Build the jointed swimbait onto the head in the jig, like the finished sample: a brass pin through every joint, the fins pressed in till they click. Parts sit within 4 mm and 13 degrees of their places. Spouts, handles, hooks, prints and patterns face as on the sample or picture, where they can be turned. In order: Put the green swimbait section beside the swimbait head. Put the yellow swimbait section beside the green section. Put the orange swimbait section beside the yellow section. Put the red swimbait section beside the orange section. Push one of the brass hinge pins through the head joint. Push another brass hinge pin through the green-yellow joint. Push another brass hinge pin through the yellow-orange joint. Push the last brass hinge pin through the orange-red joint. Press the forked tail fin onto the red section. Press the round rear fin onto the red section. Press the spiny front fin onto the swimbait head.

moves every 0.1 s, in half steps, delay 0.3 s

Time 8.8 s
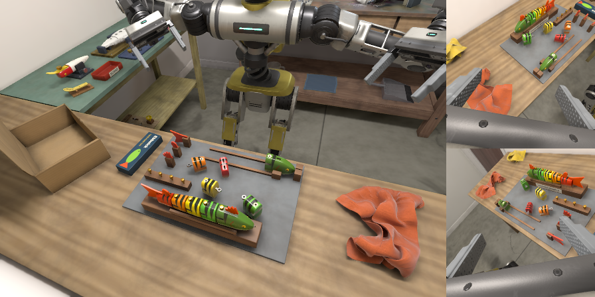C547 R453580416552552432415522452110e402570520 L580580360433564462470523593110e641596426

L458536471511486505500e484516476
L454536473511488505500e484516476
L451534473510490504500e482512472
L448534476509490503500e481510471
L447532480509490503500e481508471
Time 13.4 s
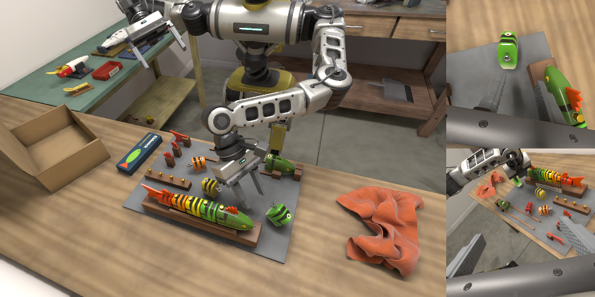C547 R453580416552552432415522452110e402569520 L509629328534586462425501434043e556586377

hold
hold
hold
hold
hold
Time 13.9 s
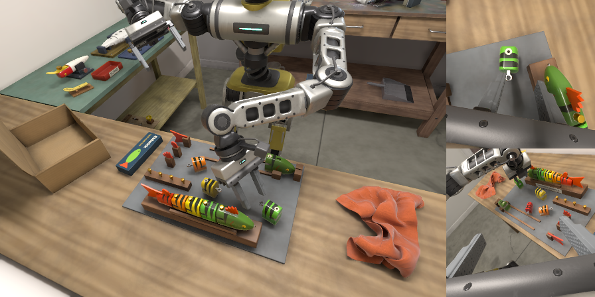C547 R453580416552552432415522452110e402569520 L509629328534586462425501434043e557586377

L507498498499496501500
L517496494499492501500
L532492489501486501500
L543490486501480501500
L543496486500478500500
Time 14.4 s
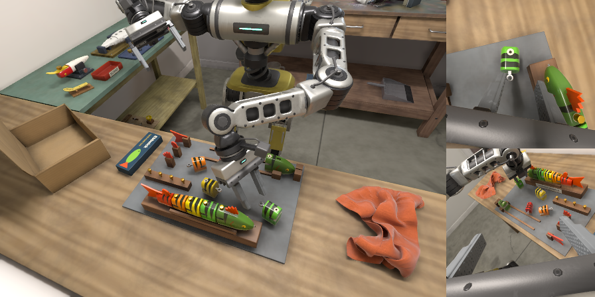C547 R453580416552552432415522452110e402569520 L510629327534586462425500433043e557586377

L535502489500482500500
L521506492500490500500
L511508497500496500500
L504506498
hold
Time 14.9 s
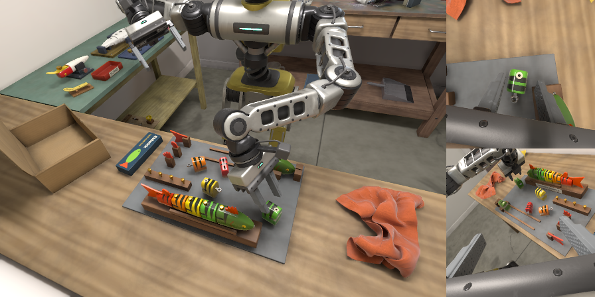C547 R453580416552552432415522452110e402569520 L519628324539587469437500422043e561586376

hold
hold
L497518500
L497536500
L499554499
L499560499
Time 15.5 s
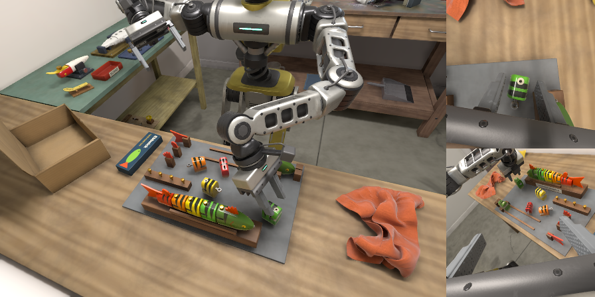C547 R453580416552552432415522452110e402569520 L521629324539587469439500421043e562586376

L499548501
L500528500
L500512500
hold
hold
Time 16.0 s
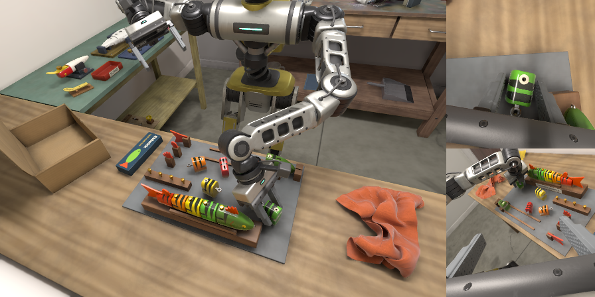C547 R453580416552552432415522452110e402569520 L520642324539587470439500421043e561592377

L500498500500500500460
L500500500500500500460
L500500500500500500467
hold
hold
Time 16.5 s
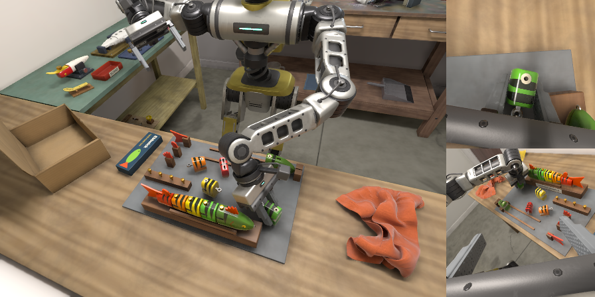C547 R453580416552552432415522452110e402569520 L520644324539587469439500421033e561593377

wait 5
L500496503500504500500
L500490506500510500500
L496488510500524500500
L492488517500540500500
L491490524500554500500
L489492529500560500500
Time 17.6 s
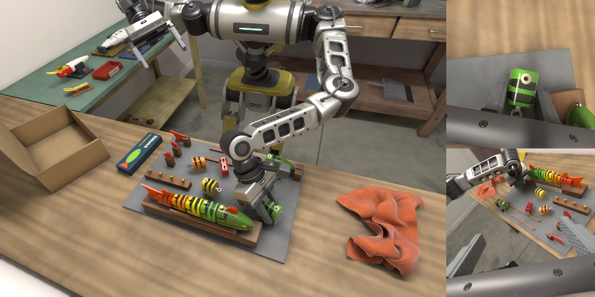C547 R453580416552552432415522452110e402570520 L520642324537587467434500425033e563593377

L488494530500562500500
L485494530500564500500
L485494533500564500500
L485496533500564500500
L487496534503562500500
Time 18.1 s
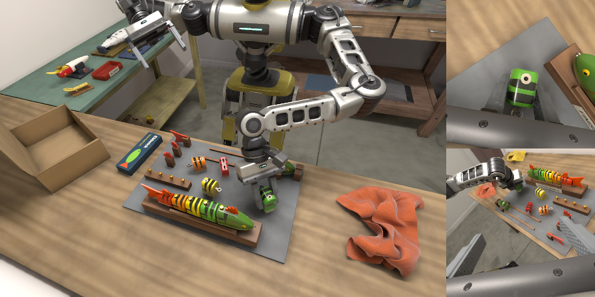C547 R453580416552552432415522452110e402569520 L517640332515586452405500470033e577592376

L487494534503562500500
L487492534500564500500
L487494537500564500500
L487494537500564500500
L488494539500564500500e536490512
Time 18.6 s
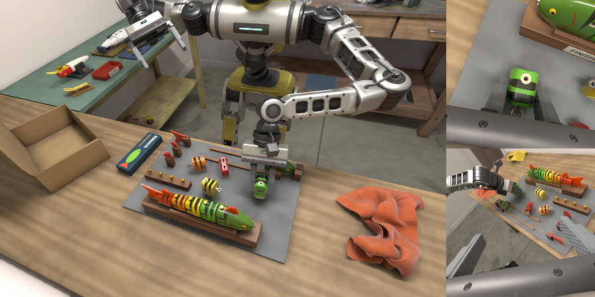C547 R453580416552552432415522452110e402569520 L513639341485587453405500530033e592591378

L490496540500564500500e531486510
L490494540500564500500
L490494540500564500500
L491494541500564500500
L493496543500564500500
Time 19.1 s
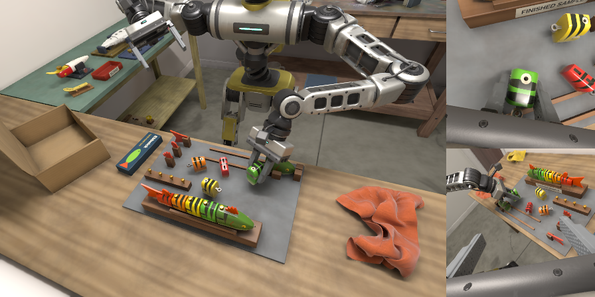C547 R453580416552552432415522452110e402570520 L510637352460587470440500580033e602589382

L493496543500564500500
L494494541500564500500
L494496541500564500500
L497508535500554500500
L499520527500542500500
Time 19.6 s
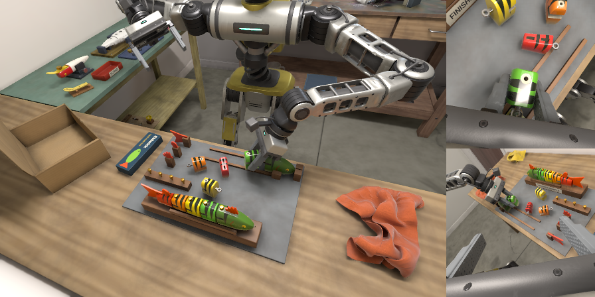C547 R453580416552552432415522452110e402570520 L508636364450587498496500600033e606588383

L503528514500526500500
L507532504499512499500
L507524501
L506512497
L504504498500500500500
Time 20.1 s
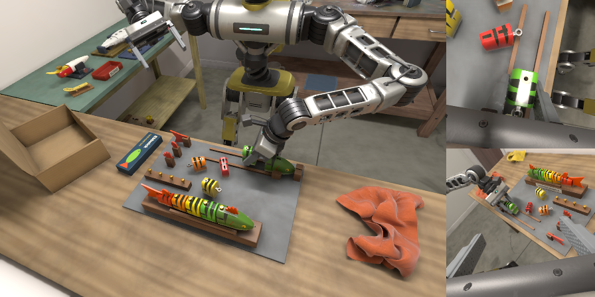C547 R453580416552552432415522452110e402570520 L508640371453587518535500594033e603591382

hold
hold
hold
L504500496
L511502494
L517502494
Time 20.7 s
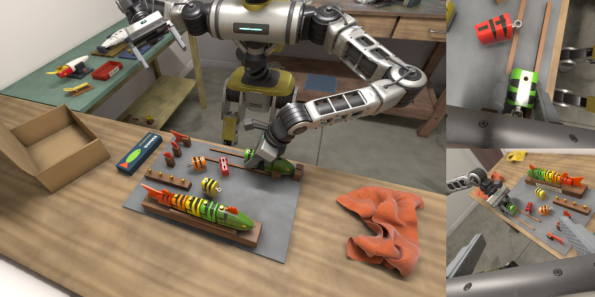C547 R453580416552552432415522452110e402570520 L509643371454587518536500593033e603592383

L520500494
L518500492
L514500494
L508500497
hold
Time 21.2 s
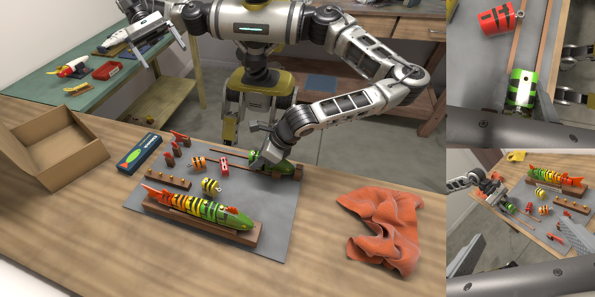C547 R453580416552552432415522452110e402570520 L513643369453587517536500593033e606592384

hold
L500500500500500500515
hold
hold
hold
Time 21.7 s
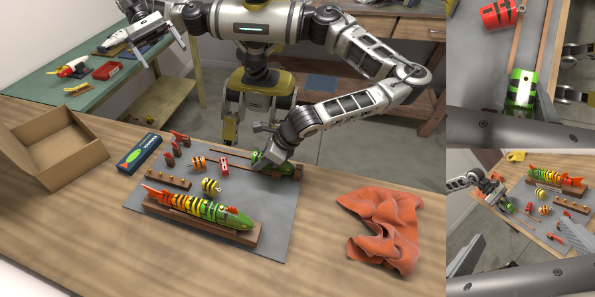C547 R453580416552552432415522452110e402570520 L514644368453587517536500593033e607592385

hold
hold
hold
hold
hold
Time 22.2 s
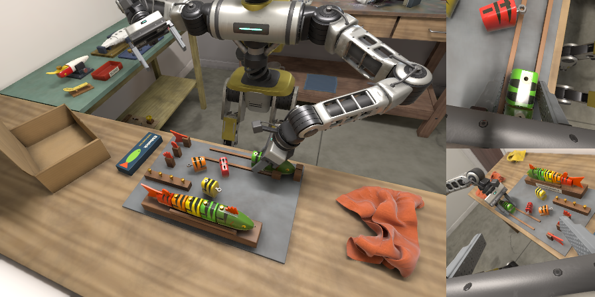C547 R453580416552552432415522452110e402570520 L514644368453587517536500593048e607592385

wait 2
L500490500
L500476500
L500454500e501474496
L499440499
L487438493500502500500
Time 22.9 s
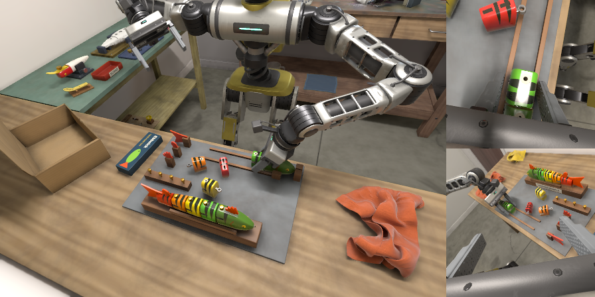C547 R453580416552552432415522452110e402570520 L514643369453587518536500593048e607592385

L474446484500504497500
L455466471498506496500
L435484461498508496500
L425496454497510494500
L421500450497512494500
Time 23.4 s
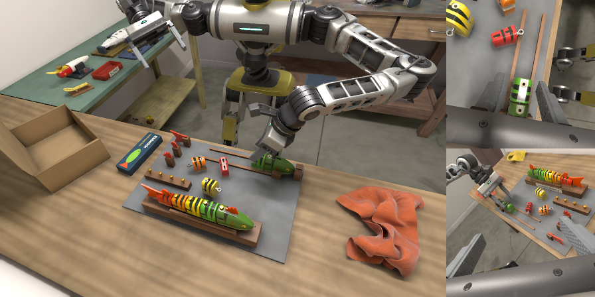C547 R453580416552552432415522452110e402570520 L511628367454587518537500593048e604585382

L419502448497512494500
L421504450497510494500
L431508457496508496500
L447514466496506496500
L470516477
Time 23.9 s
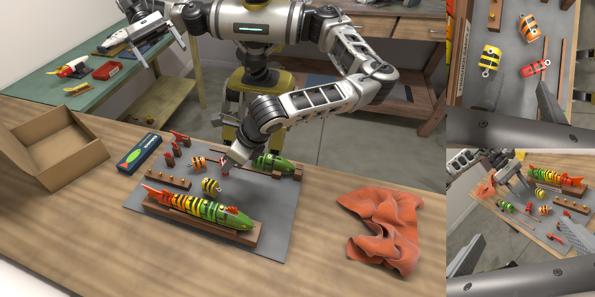C547 R453580416551552432415522452110e402570520 L491626354461590521546499589048e577583375

L484514488497502500500
hold
hold
hold
L500518500
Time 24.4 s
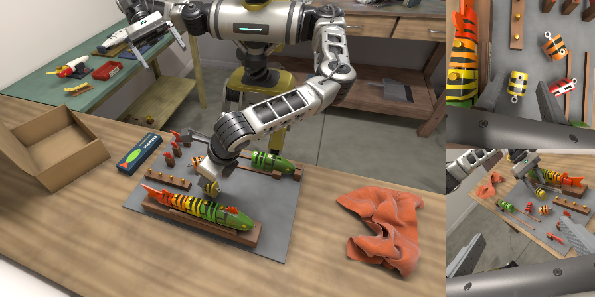C547 R453580416552552432415522452110e402570520 L479629346465591521551500586048e557583377

L501536501
L503554503501502499500
L501560501
L499548501
L500528500
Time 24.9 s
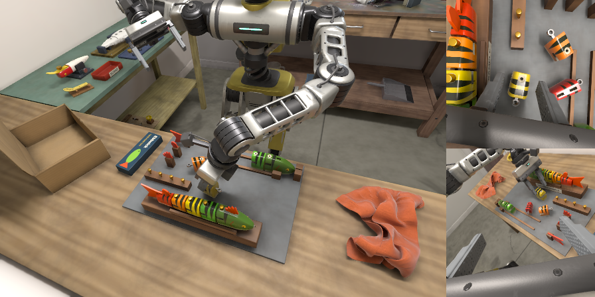C547 R453580416552552432415522452110e402570520 L479633346465591521551500586048e557585377

L501512499
hold
hold
L500500500500500500460
L500500500500500500460
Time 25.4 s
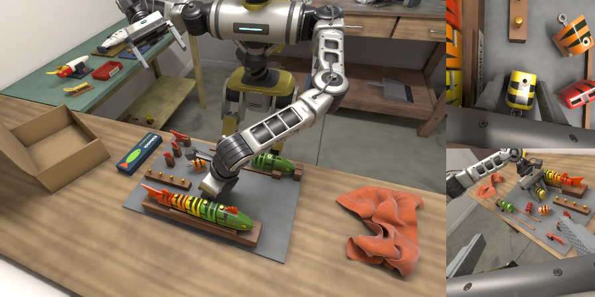C547 R453580416552552432415522452110e402570520 L479644346465591521552500586048e556590378

L500500500500500500463
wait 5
L500490500
L501476501
L503456506
L509444514500498500500
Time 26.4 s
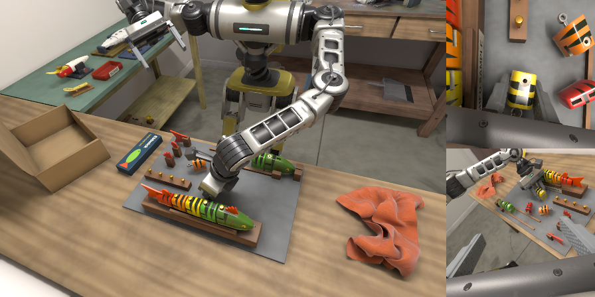C547 R453580416552552432415522452110e402570520 L479644346465591521552500586032e556590378

L524448536500492500500
L538462556500490500500
L550476575500488500500
L555484585501486501500
L554494582501486501500e585490506
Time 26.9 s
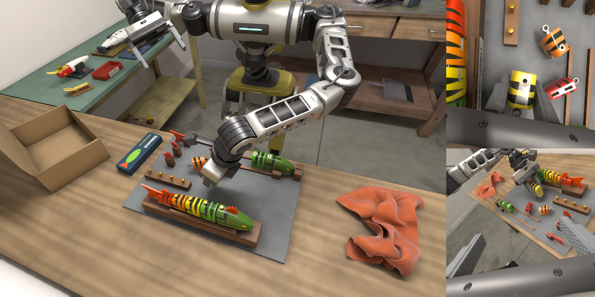C547 R453580416552552432415522452110e402570520 L481633351465591520549500587032e564585376

L547508572503488500500e568496510
L532532550501490499500
L521554528
L513556510
L508548500
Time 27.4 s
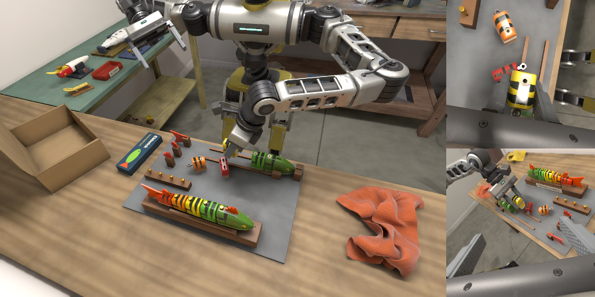C547 R453580416552552432415522452110e402570520 L495630371462591515538501592032e587583376

L507532498
L506514497
L504504498
hold
hold
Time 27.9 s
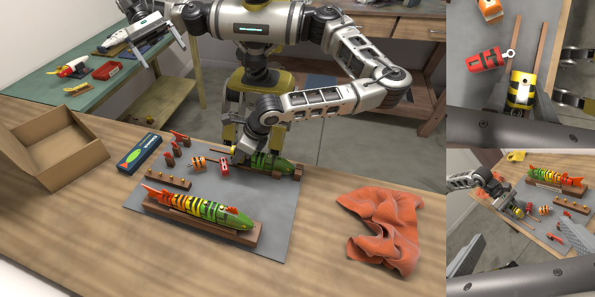C547 R453580416552552432415522452110e402570520 L499643375462591515536500593032e591589378

L500502500
L501506499499500501500
L506506497
L514506494
L521506492
L524506492
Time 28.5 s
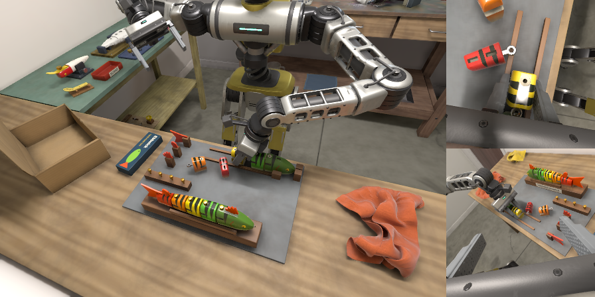C547 R453580416552552432415522452110e402570520 L500644374462591514536501593032e592590378

L521506492
L517506494
hold
L506506497
hold
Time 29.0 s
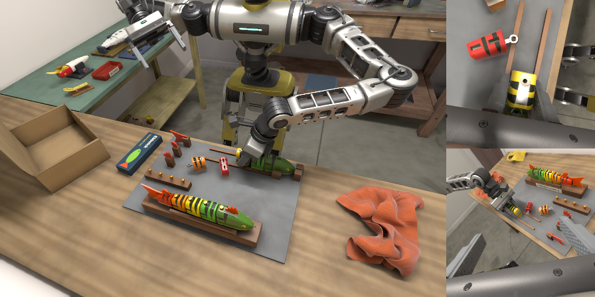C547 R453580416552552432415522452110e402570520 L504644373461591514536501593032e596590379

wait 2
L504502498
L503502497
L500500497
L500498497
hold
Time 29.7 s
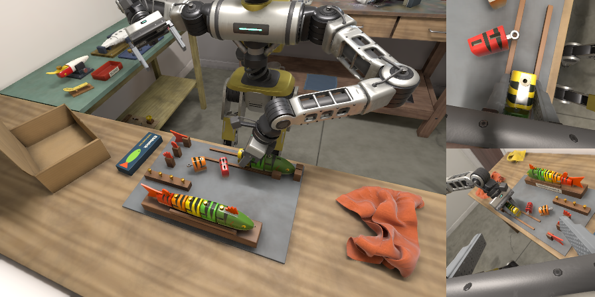C547 R453580416552552432415522452110e402570520 L505644372461591514536501593032e597590380

hold
hold
L500500500500500500515
hold
hold
hold
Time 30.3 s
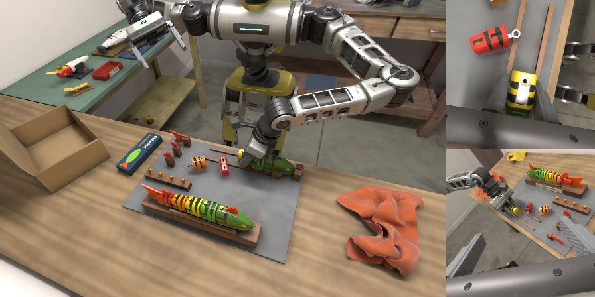C547 R453580416552552432415522452110e402570520 L505644372462591514536501593032e596589379

hold
hold
L500490500
L500476500
L497458500
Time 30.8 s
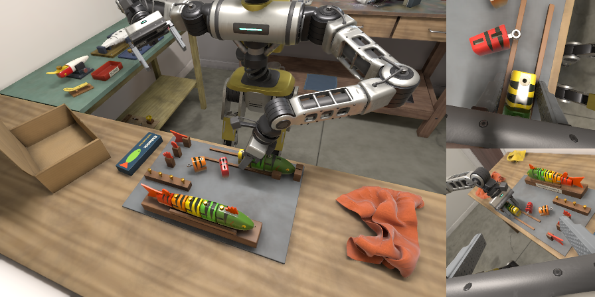C547 R453580416552552432415522452110e402570520 L505644372462591514536501593047e596589379

L494446500500496500500
L482446499500490500500
L467454497500484500497
L453470494500476500500
L442482492500470500500
